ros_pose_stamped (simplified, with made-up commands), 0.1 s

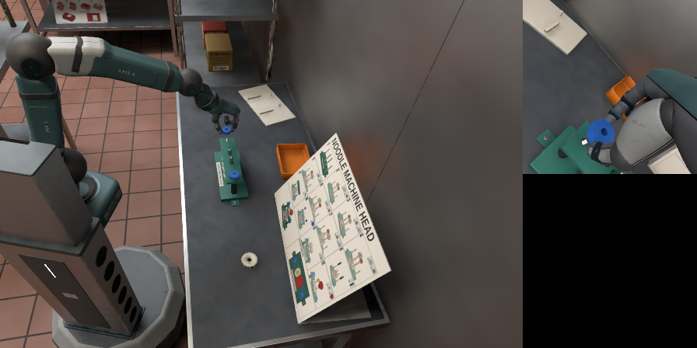R 320 -418 136, 0 0 -100, 50 -87 0, 14, tips 15 26 124, 15 66 125, 7 45 63. Base. Camera -544 -612 883, 68 5 -73, 15 -99 7
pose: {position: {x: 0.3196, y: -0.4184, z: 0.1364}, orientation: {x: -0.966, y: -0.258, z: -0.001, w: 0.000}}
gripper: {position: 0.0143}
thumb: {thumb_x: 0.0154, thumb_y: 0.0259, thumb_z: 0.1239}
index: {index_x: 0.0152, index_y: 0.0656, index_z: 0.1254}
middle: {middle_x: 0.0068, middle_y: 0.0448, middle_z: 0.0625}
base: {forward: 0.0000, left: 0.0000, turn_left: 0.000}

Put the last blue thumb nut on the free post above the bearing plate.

pose: {position: {x: 0.3177, y: -0.4196, z: 0.1253}, orientation: {x: -0.966, y: -0.257, z: -0.002, w: 0.000}}
gripper: {position: 0.0000}
thumb: {thumb_x: 0.0162, thumb_y: 0.0363, thumb_z: 0.1213}
index: {index_x: 0.0167, index_y: 0.0548, index_z: 0.1225}
